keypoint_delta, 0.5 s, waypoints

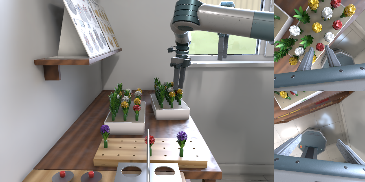R 477 100 1238, 0 100 0, 50 0 86, 128. L 225 258 1184, -6 100 6, 69 0 73, 41. Base. Camera 401, 0 23 97, 100 1 0

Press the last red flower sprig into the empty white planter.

R500500499500500501500500501 L467451403499499502498499503 B500500500
